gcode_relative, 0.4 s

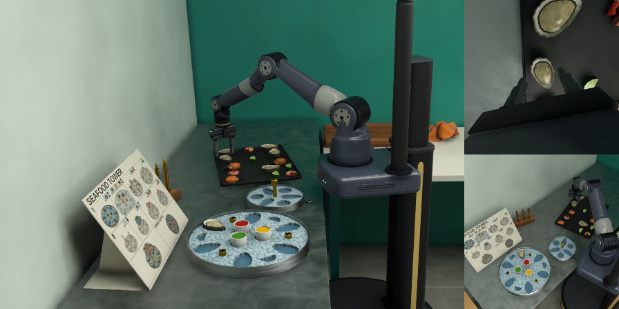R 495 -444 53, 0 0 -100, -92 -38 0, 65. Base. Camera 588 1719 761, -6 -95 -32, -99 8 -7

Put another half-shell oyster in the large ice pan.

G91 G1 X-0.9 Y-5.8 Z-0.5 A0.3 B0.1 C0.0 S65.0
